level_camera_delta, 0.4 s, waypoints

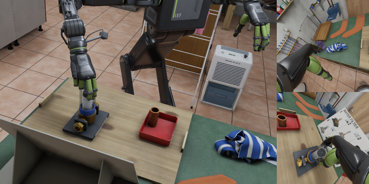R -104 613 845, 3 100 -1, 42 -2 -91, 49, tips 16 17 124, 24 81 126, 7 82 125, -10 42 56, -22 42 51. L 456 414 990, 0 100 0, -43 0 90, 96, tips 15 12 123, 21 -106 124, 4 -106 125, -13 -107 122, -28 -104 102. Base. Camera 777, 7 57 82, 99 -12 0

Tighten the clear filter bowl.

R501502501503573499485t500522496i499490499m500486497r500500500l501499501 L500500500 B500500500
